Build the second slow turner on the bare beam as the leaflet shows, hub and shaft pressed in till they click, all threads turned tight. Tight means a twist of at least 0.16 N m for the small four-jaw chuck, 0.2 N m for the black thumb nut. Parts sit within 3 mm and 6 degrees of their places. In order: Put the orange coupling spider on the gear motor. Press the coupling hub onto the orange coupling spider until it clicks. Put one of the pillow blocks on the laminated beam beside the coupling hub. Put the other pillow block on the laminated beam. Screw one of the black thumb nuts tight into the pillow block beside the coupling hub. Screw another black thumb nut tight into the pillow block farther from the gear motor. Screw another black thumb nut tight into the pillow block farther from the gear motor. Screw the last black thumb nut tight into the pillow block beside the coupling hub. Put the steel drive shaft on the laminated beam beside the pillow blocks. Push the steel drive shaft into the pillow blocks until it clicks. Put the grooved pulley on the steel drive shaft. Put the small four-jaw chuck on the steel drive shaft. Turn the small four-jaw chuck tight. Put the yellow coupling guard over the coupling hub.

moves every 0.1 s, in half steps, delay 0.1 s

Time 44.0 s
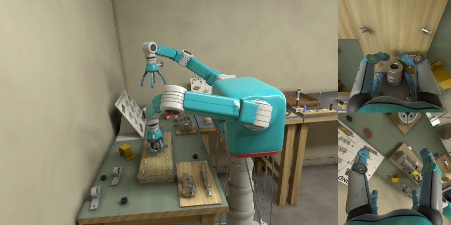C519 R470562575500600500500500400126t500427623i572500623m500572623r428500623e524533617 L470637501501600509433507427054t500523623i523500623m500456623r455500624e500552438

L502436496498500502500
L504422496494500501500
L502418498492500501500
L502426498492500501500
L502444500494500499500
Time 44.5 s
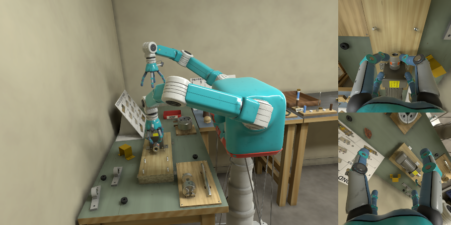C519 R470562575500600500500500400126t500427623i572500623m500572623r428500623e524533617 L471623500500600506433505426054t500523623i523500623m500456623r455500624e503543437

L502460500496500500500
L502478500
hold
hold
B500500499
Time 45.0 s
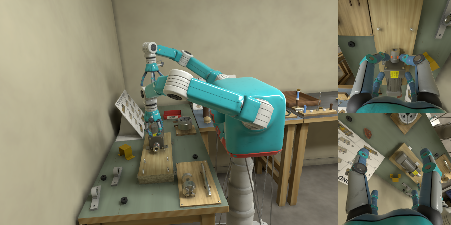C519 R470562575500600500500500400126t500427623i572500623m500572623r428500623e524533617 L470612500500600502433502426054t500523623i523500623m500456623r455500624e505538437

B500500492
B500500478
B500500461
R506496504 L504496502 B500499448
L502498504498502500500 B500497439
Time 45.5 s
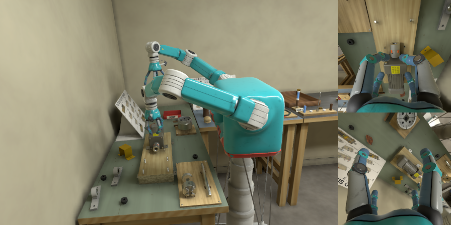C519 R476562582500600500492500400126t500427623i572500623m500572623r428500623e531533620 L471612508500600503427502432054t500523623i523500623m500456623r455500624e501538442

B500495433
B500493431
L502496500 B500490435
B500488441
B501485451
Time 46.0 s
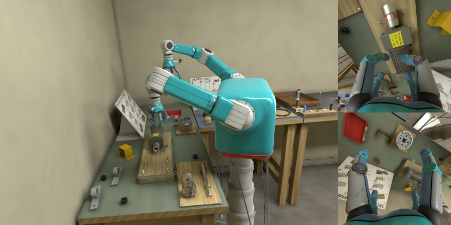C519 R498562604500600500468500405126t500427623i572500623m500572623r428500623e560533628 L474612534500600502412501452054t500523623i523500623m500456623r455500624e488539462

B502483461
L500498498 B502481477
hold
hold
hold
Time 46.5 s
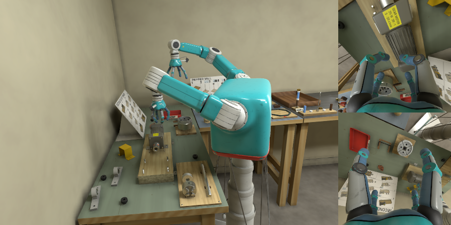C519 R507562611500600500460500408126t500427623i572500623m500572623r428500623e574533628 L477612543501600501408501461054t500523623i523500623m500456623r455500624e483539472

hold
R500498498 L500498498
L500498498
hold
hold
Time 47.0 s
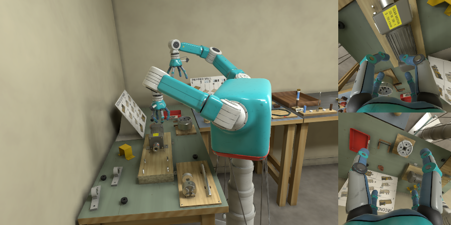C519 R508562611500600500460500409126t500427623i572500623m500572623r428500623e574533628 L477612543501600502408501461054t500523623i523500623m500456623r455500624e483538472

L489502483500502500500t500511500i510500501m500511500r511500500 B500500500
L471506463500506500500i510500501
L459510442500508500500i508500500
L444514429500510500500r504500499
R496498498 L431518418500512500500
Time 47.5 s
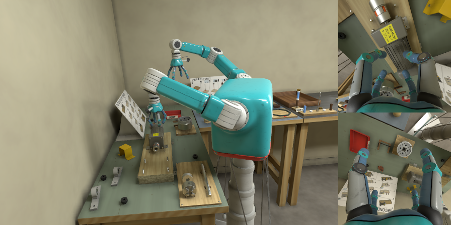C519 R509562611500600500459500409126t500427623i572500623m500572623r428500623e575533628 L471614534501600501406501465055t500533624i532500624m500465624r465500624e480539466

R498498498 L427520410500514500500i501500500
L428518406500514502500
L428520406498514502500
L426520407498514500500
L426520407500514500500
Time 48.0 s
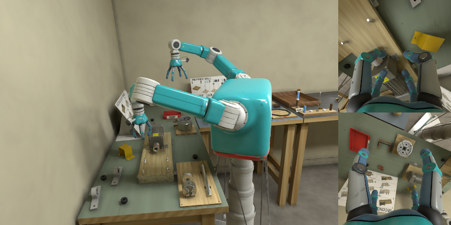C519 R508562611500600500459500409126t500427623i572500623m500572623r428500623e574533628 L450620510500600501403501477054t500534623i533500623m500466624r466500623e474544446

L426520405500514500500
R504496498 L426520407498516502500
R506496501 L427522412498516502500e499520462
L429526414500514500500
L440532425500510500500
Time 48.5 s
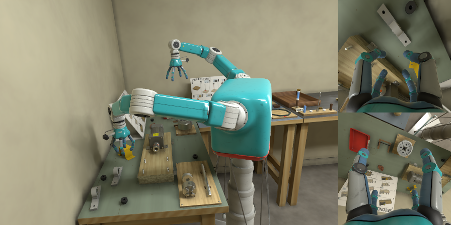C519 R508562611500600500460500409126t500427623i572500623m500572623r428500623e574533628 L429627485500600500400500491054t500534623i533500623m500466624r466500623e472550431

L455540442500508502500
L475538466500506502500
R502498500 L489532485
L498518498
hold
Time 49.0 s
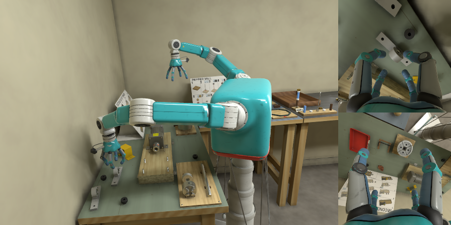C519 R508562611500600500460500409126t500427623i572500623m500572623r428500623e574533628 L421637474500600500400500497054t500534623i533500623m500466624r466500623e471558428

hold
hold
hold
hold
hold
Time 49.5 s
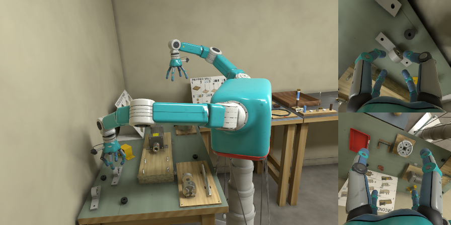C519 R508562611500600500460500409126t500427623i572500623m500572623r428500623e574533628 L421637474500600500400500497054t500534623i533500623m500466624r466500623e471559428

L502512502
L501530506500502500500
L499542506
L500542504
L502532502
